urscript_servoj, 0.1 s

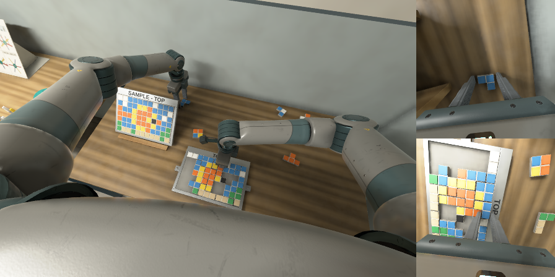R joints 56 19 -99 112 53 -85 15, 400 -15 35, 0 0 -100, 99 -13 0, 28. L joints 67 23 -95 52 -99 66 -73, 727 247 19, 0 0 -100, 97 -26 0, 63. Torso joints 864. Base. Head 9 62. Camera 121 10 770, 47 7 -88, 15 -99 0
servoj([0.9804, 0.3348, -1.7237, 1.9593, 0.9181, -1.4863, 0.2565]) # right
rq_move(200) # right
servoj([1.1753, 0.4061, -1.6601, 0.9113, -1.7276, 1.1545, -1.2727]) # left
rq_move(130) # left
set_torso([0.864])
set_base([0.000, 0.000, 0.0000])
set_head([0.1489, 1.0764])

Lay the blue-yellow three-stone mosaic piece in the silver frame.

servoj([0.9798, 0.3341, -1.7237, 1.9570, 0.9190, -1.4854, 0.2553]) # right
rq_move(180) # right
servoj([1.1744, 0.4062, -1.6598, 0.9107, -1.7267, 1.1546, -1.2739]) # left
rq_move(210) # left
set_base([0.000, 0.000, 0.0004])
